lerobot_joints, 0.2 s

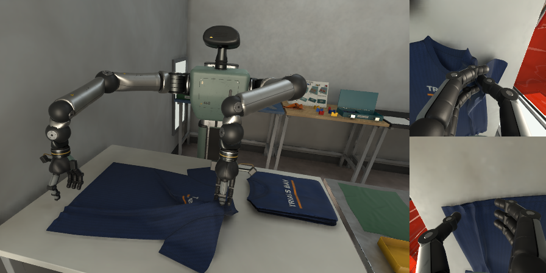R joints 100 54 -117 58 -69 14 -78, 617 -547 77, 12 0 -99, -99 10 -12, 63, tips 0 -41 145, 23 39 146, 0 39 147, -23 39 147. L joints 106 12 -111 75 -70 9 -32, 659 53 150, 21 -3 -98, 97 -11 21, 1, tips 0 7 144, 23 10 140, 0 -11 147, -23 -1 145. Torso joints 700. Base. Camera 1259 17 645, -91 -6 -41, -9 99 6
{"right_j1.pos": 99.9, "right_j2.pos": 53.7, "right_j3.pos": -117.2, "right_j4.pos": 57.5, "right_j5.pos": -69.4, "right_j6.pos": 14.5, "right_j7.pos": -78.1, "right_grip.pos": 50, "right_thumb_x.pos": 0.0, "right_thumb_y.pos": -41.2, "right_thumb_z.pos": 145.2, "right_index_x.pos": 23.0, "right_index_y.pos": 39.3, "right_index_z.pos": 146.5, "right_middle_x.pos": 0.0, "right_middle_y.pos": 39.3, "right_middle_z.pos": 146.6, "right_ring_x.pos": -23.0, "right_ring_y.pos": 39.4, "right_ring_z.pos": 146.5, "left_j1.pos": 106.0, "left_j2.pos": 11.6, "left_j3.pos": -110.6, "left_j4.pos": 74.6, "left_j5.pos": -70.3, "left_j6.pos": 9.4, "left_j7.pos": -32.3, "left_grip.pos": 1, "left_thumb_x.pos": 0.0, "left_thumb_y.pos": 7.3, "left_thumb_z.pos": 144.5, "left_index_x.pos": 23.0, "left_index_y.pos": 9.7, "left_index_z.pos": 140.4, "left_middle_x.pos": 0.0, "left_middle_y.pos": -11.4, "left_middle_z.pos": 147.5, "left_ring_x.pos": -23.0, "left_ring_y.pos": -1.0, "left_ring_z.pos": 145.1, "t1.pos": 700.4, "forward.pos": 0.0, "left.pos": 0.0, "turn_left.pos": 0.0}

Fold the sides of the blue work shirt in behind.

{"right_j1.pos": 98.6, "right_j2.pos": 49.6, "right_j3.pos": -118.1, "right_j4.pos": 52.2, "right_j5.pos": -70.7, "right_j6.pos": 17.5, "right_j7.pos": -79.2, "right_grip.pos": 51, "right_thumb_x.pos": 0.0, "right_thumb_y.pos": -40.8, "right_thumb_z.pos": 145.2, "right_index_x.pos": 23.0, "right_index_y.pos": 39.9, "right_index_z.pos": 146.6, "right_middle_x.pos": 0.0, "right_middle_y.pos": 40.4, "right_middle_z.pos": 146.1, "right_ring_x.pos": -23.0, "right_ring_y.pos": 40.0, "right_ring_z.pos": 146.6, "left_j1.pos": 106.0, "left_j2.pos": 11.6, "left_j3.pos": -110.6, "left_j4.pos": 74.6, "left_j5.pos": -70.3, "left_j6.pos": 9.4, "left_j7.pos": -32.2, "left_grip.pos": 0, "left_thumb_x.pos": 0.0, "left_thumb_y.pos": -15.8, "left_thumb_z.pos": 129.6, "left_index_x.pos": 23.0, "left_index_y.pos": 10.0, "left_index_z.pos": 140.2, "left_middle_x.pos": 0.0, "left_middle_y.pos": 6.2, "left_middle_z.pos": 140.3, "left_ring_x.pos": -23.0, "left_ring_y.pos": 8.8, "left_ring_z.pos": 140.4, "t1.pos": 700.4, "forward.pos": 0.0, "left.pos": 0.0, "turn_left.pos": 0.0}
